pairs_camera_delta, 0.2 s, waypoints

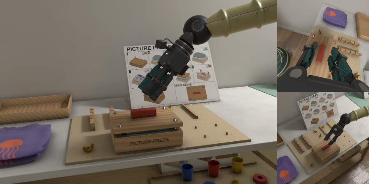R 35 -7 809, -62 78 7, -19 -24 95, 45. Base. Camera 376, -4 -96 -26

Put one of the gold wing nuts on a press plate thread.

position x=-15 y=-2 z=-6 rotation rx=+1.8 ry=-1.2 rz=-3.4 | base forward=+0 left=+0 turn_left=+0.0
